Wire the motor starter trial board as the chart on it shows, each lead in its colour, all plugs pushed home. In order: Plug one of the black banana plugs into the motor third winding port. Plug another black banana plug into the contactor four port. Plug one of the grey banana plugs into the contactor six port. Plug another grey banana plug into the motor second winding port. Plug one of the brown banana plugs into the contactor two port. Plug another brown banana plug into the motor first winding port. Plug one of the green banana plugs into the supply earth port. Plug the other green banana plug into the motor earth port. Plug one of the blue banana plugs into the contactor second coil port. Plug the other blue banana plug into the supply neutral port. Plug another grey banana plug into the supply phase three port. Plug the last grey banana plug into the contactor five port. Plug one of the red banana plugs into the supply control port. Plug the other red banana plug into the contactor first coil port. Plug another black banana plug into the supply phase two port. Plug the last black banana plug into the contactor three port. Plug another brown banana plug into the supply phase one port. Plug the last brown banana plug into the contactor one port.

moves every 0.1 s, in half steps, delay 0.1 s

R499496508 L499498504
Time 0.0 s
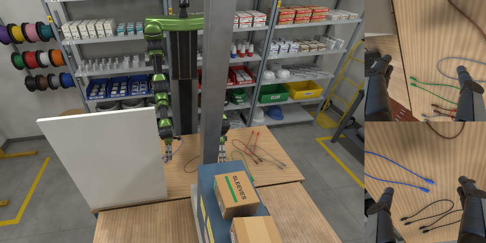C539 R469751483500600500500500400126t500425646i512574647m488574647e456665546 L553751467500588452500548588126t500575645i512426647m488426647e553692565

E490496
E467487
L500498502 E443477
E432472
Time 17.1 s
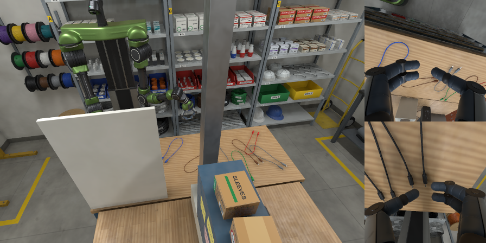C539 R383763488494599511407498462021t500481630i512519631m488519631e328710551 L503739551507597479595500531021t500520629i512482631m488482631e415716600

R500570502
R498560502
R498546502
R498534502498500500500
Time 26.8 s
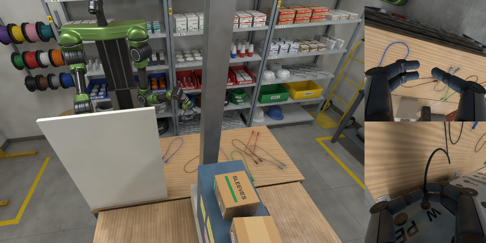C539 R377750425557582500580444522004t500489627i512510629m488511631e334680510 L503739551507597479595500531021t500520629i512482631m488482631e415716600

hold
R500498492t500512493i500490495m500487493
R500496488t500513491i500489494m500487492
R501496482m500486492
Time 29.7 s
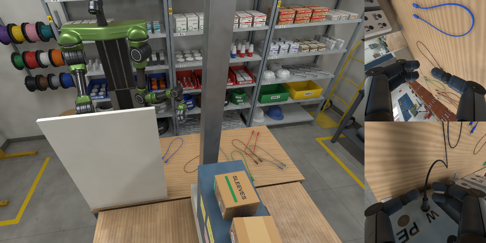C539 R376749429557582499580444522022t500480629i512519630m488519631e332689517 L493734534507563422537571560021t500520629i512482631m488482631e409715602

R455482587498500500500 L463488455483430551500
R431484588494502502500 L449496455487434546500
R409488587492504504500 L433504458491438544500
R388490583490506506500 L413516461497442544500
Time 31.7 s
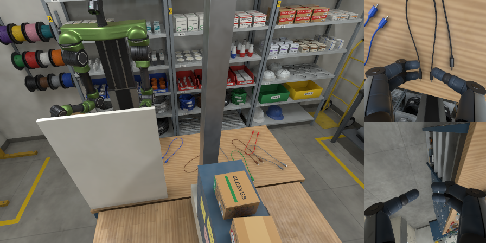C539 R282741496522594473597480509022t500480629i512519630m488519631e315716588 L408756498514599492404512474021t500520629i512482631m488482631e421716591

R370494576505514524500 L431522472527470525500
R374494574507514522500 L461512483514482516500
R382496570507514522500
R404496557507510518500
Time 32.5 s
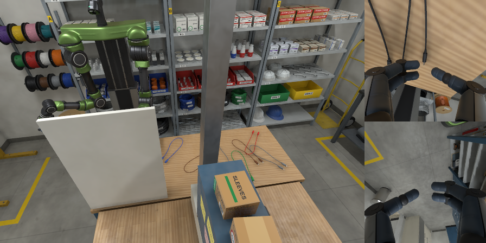C539 R247740516501597477600499497022t500480629i512519630m488519631e319716588 L393761492496599512411502455021t500520629i512482631m488482631e419715579

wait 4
L500498502
R502498502
hold
hold
L502514504
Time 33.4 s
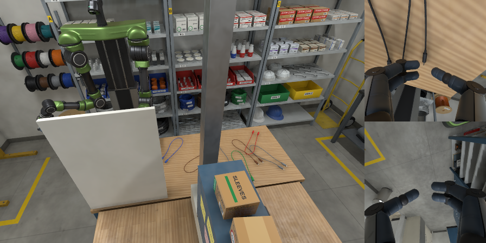C539 R246740516499597478600500496022t500480629i512519630m488519631e319716588 L393761492496599512411502455021t500520629i512482631m488482631e419715579

L502532506500502500500
L502554508
L500566508500504500500
L500566506
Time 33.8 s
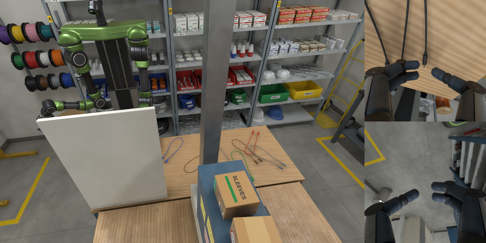C539 R246740516499597478600500496022t500480629i512519630m488519631e319716588 L393765493497599512410502456021t500520629i512482631m488482631e420715580

L500558504
L500544504
L500534502
L502522502
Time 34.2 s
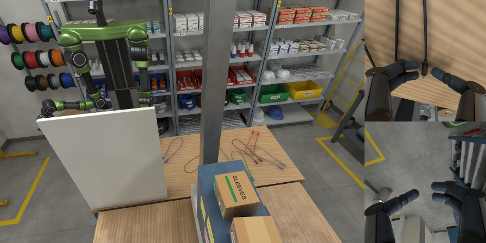C539 R246740516499597478600500496022t500480629i512519630m488519631e319716588 L393776493497599512410502457021t500520629i512482631m488482631e420715580

L502516502
hold
R502500502 L502508504500500500500
hold
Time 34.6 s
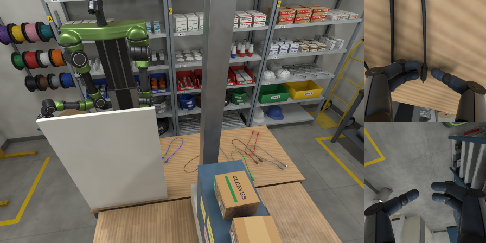C539 R246740516499597478600500496022t500480629i512519630m488519631e319716588 L393778493496599511410502457020t500519628i512482630m488482631e420715580

Lt500502502
hold
hold
L504510504t500497502i500504501m500505500
hold
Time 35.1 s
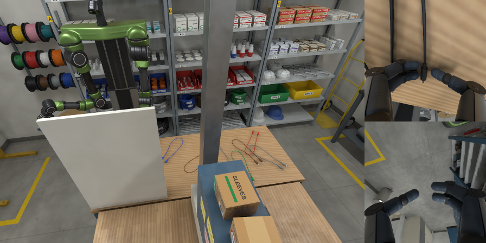C539 R246740516499597478600500496022t500480629i512519630m488519631e319716588 L392778493496599511410501457020t500519628i512482630m488482631e420715580

L504512504t500496501i500505500m500505500
Lt500496501i500505500m500505500
Lt500496501i500505500m500505500
Lt500499502i500504501m500501500
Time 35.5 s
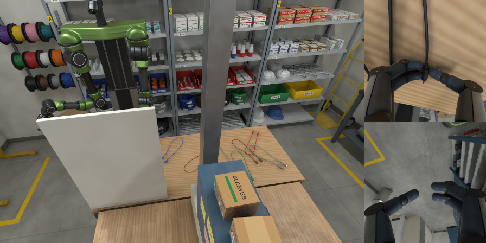C539 R246740516499597478600500496022t500480629i512519630m488519631e319716588 L392778493496599511410501457009t500514628i512488630m488488631e420715580

Lt500503502i500504501
Lt500499500i500501500m500503498
Lt500495497i500503498m500507496
Lt500490495i500505497m500509496
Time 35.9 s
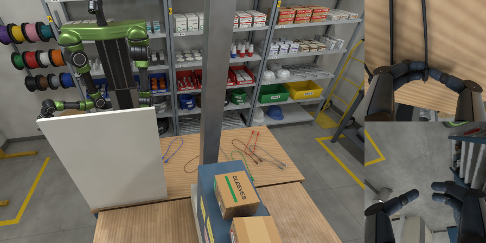C539 R246740516499597478600500496022t500480629i512519630m488519631e319716588 L392778493496599511410501457008t500514628i512491630m488488631e420715580

Lt500489495i500506497m500509496
Lm500509495
L502506504
L502502504
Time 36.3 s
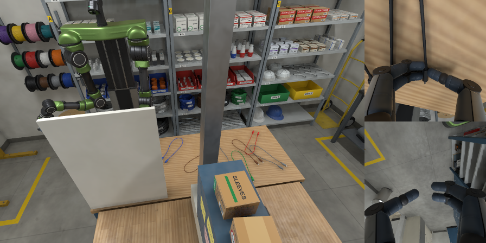C539 R246740516499597478600500496022t500480629i512519630m488519631e319716588 L393779493496599511410502457005t500512627i512491628m488489630e420715580

L502490504
L502474506
L502454504498504498500
L502436500492510496500i500507496
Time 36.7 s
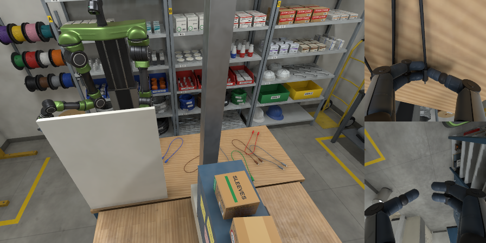C539 R246740516499597478600500496022t500480629i512519630m488519631e319716588 L393776493497599512410502457005t500512627i512490629m488489630e420715580

L502432496482524489500
L502438490471540479500
L504448484461556471500
L503454480455568465500
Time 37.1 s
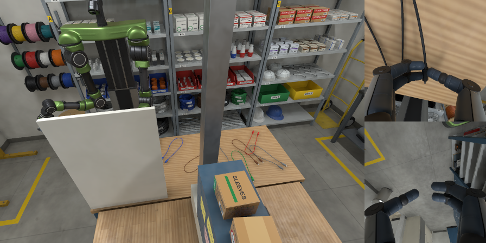C539 R246740516499597478600500496022t500480629i512519630m488519631e319716588 L393766492505600500404505472005t500512627i512490629m488489630e419715582

L505460478453576463500
L507464476453580461500
L509468474455582461500
L509470472457582461500
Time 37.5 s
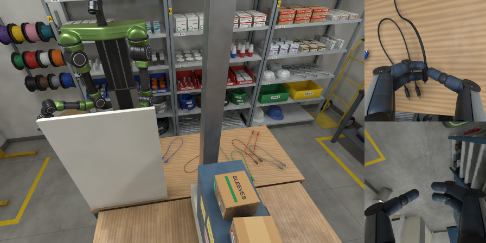C539 R246740516499597478600500496022t500480629i512519630m488519631e319716588 L394759487519593467403524511005t500512627i512490629m488489630e419716586

L511472470461584461500
L511472468463586461500
L513474466465588461500
L515478464469590461500
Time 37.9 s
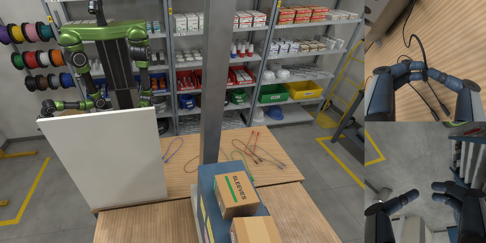C539 R246740516499597478600500496022t500480629i512519630m488519631e319716588 L396754480514577438426550545005t500512627i512490629m488489630e420716590

L515480462473590461500
L515480460475590461500
L515482460479590463500
L517484457481592463500
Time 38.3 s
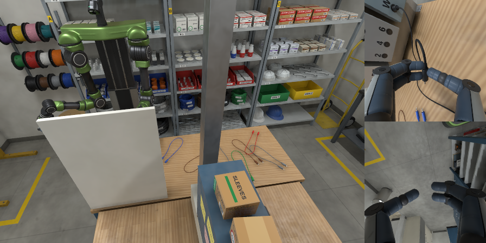C539 R246740516499597478600500496022t500480629i512519630m488519631e319716588 L398751473494565424470571563005t500512627i512490629m488489630e420716589

L517486455485592462500
L517488455489592462500
L517488453491592462500
L517488451495594464500
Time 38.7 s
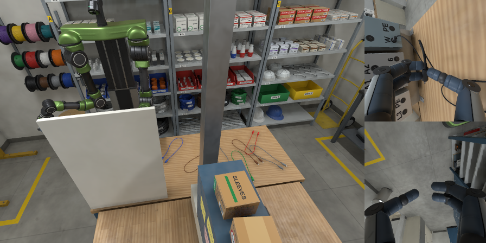C539 R246740516499597478600500496022t500480629i512519630m488519631e319716588 L400748465467562429520578559005t500512627i512490629m488489630e420715581

L517490449499596464500
L517492449503596464500
L516494447505592466500
L514494448507588468500
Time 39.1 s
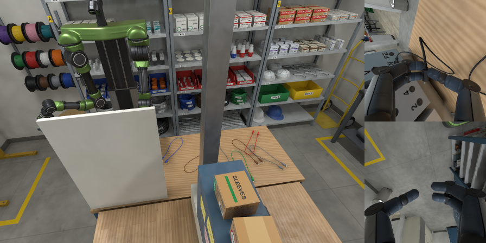C539 R246740516499597478600500496022t500480629i512519630m488519631e319716588 L402747457447571453563569535005t500512627i512490629m488489630e421711564

L512496444507574472500
L512500440507556480500
L512504438504534488500
L512508436502516494500
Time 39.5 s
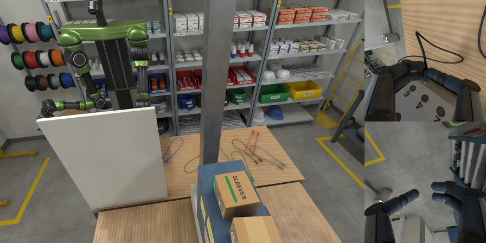C539 R246740516499597478600500496022t500480629i512519630m488519631e319716588 L404748447444580480581558507005t500512627i512490629m488489630e421701546

L510508444
L509506456
L505502474
L504500488
